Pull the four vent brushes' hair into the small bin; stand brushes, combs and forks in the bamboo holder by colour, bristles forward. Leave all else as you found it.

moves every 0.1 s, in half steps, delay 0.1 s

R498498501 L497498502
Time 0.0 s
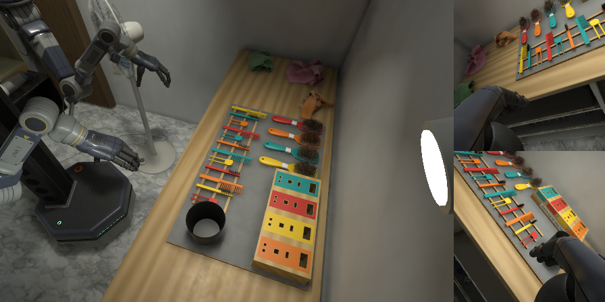C551 R428660367500600500600500507096t515488623i521606624m504606625r487607622l472604602e351662341 L436666470500600500400500493096t515512623i521394624m504394625r487393622l472396602e358670467

hold
Ri501500500r500489501l500498501 L498500501
Ri502500500m501500500r500458494l502476507
Ri502500500m502500500r502437467l506446496
Rm502500500r503451448l507440468
Rl505463455
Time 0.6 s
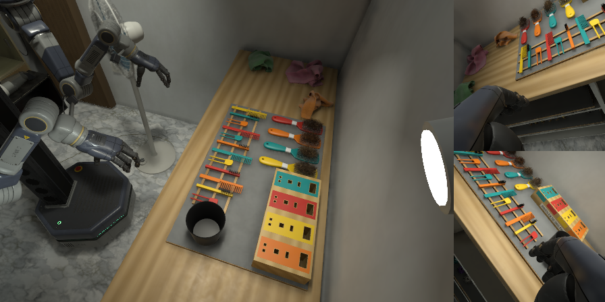C551 R428660367500600500600500507096t515488623i523605624m505606625r489549601l476561605e351662341 L436666470500600500400500493096t515512623i521394624m504394625r487393622l472396602e358671467

Rl501490465
Rl500500486
Rr500500495l500501494
Lt507496501i500497499m500499500
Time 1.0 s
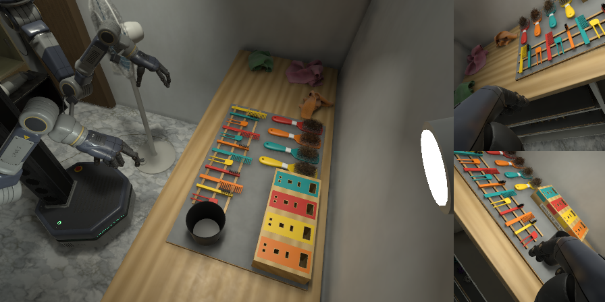C551 R428660367500600500600500507096t515488623i523606624m506606625r490540570l478538562e351662341 L436666470500600500400500493096t515512623i521394624m504394625r487393622l472396602e358671467

Lt537473501i501491496m500491499r500496499
Lt557443487i503475486m500478495r498487495l497496497
Lt549419466i505470479m500462483r496472485l494491493
Lt509414453i504473478m500465479r496470480l490484486
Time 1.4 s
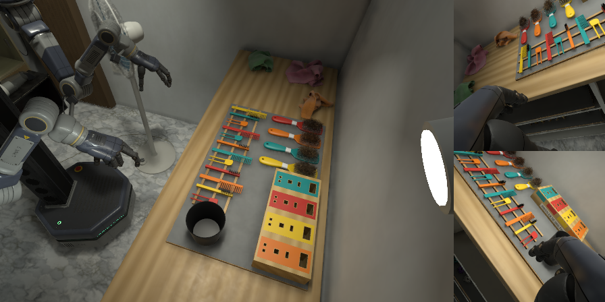C551 R428660367500600500600500507096t515488623i523606624m506606625r490540566l479539560e351662341 L436666470500600500400500493081t565473619i523378616m504377622r486384618l470394602e358671467

Lt485440464l491484485
Lt480469481i501495495l495492492
Lt489490495i499500500m501500500l498498497
Lt496506506i493523517m500522516r500510509l499502501
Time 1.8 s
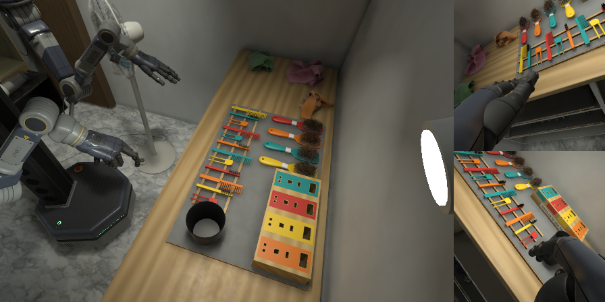C551 R428660367500600500600500507096t515488623i523606624m506606625r490540566l479539560e351662341 L436666470500600500400500493029t561399575i526361603m504348603r483358600l462381590e358671467

Lt493521513i490557526m500576517r502552521l502524513
Lt482535511i494577518m501600481r505591497l510562506
Lt467541501i499564504m502576453r506584457l515574476
Lt465543495i501534497m502530456r506545448l511549456
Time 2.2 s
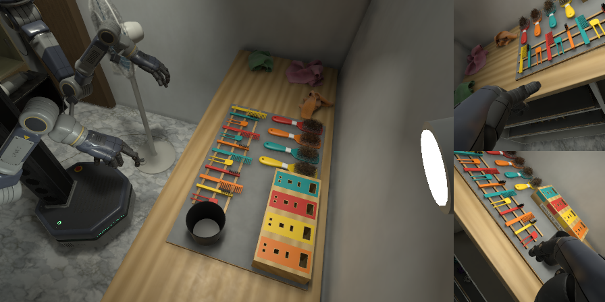C551 R428660367500600500600500507096t515488623i523606624m506606625r490540566l479539560e351662341 L436666470500600500400500493000t556411586i516428629m505443606r486436612l469430604e358671467

Lt469542495i500514497m501505481r502510469l507515464
Lt472541492i499508498l503501485
Rt500501500i500498501m500499500 Lt472542490r500500497l501500496
R487494494496488498500t500509501i500488501m500491500 Lt473542490i499507498m500500499
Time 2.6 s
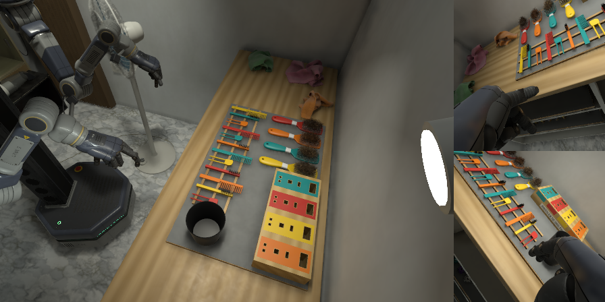C551 R428660367500600500600500507096t515488623i523605624m506606625r490540566l479539560e351662341 L436666470500600500400500493000t550413592i515442627m506456575r490460568l478462561e358671467

R474490481491470496500t500512501i500486501m500488500 Li498505498
R465488470487460494500t500514501i501489500m500488500 L497498502t488532494i499503499r500500499
R462486470487456494500t500511500i501490499m500488500 Lt494510498i499503499
R462486470488456493500t500510500i500489500m500488500 Lt497504499i499503499
